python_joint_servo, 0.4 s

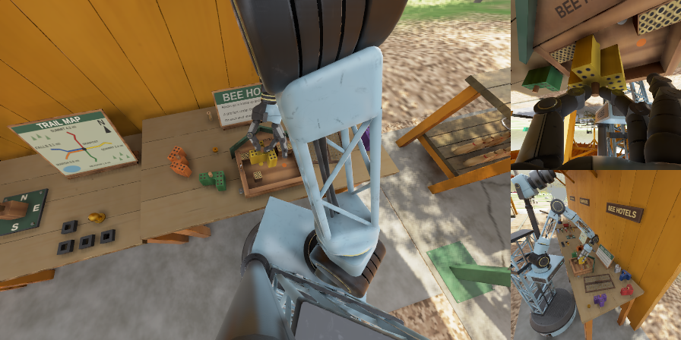R joints -68 30 -38 115 29 79 95, 367 325 152, -56 -10 -82, 15 -99 2, 9, tips 0 -18 174, 30 96 176, 0 14 176, -30 95 176. Torso joints 450. Base. Camera -3 224 759, 39 14 -91, 34 -94 0
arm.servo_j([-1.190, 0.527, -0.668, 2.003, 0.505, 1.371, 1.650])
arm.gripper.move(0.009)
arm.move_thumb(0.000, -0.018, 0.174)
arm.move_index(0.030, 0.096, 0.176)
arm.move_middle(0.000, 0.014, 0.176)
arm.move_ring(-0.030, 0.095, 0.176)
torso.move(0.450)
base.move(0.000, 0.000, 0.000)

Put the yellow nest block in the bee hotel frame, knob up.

arm.servo_j([-1.173, 0.584, -0.647, 2.019, 0.541, 1.316, 1.611])
arm.gripper.move(0.000)
arm.move_thumb(0.000, 0.004, 0.164)
arm.move_middle(0.000, -0.019, 0.158)
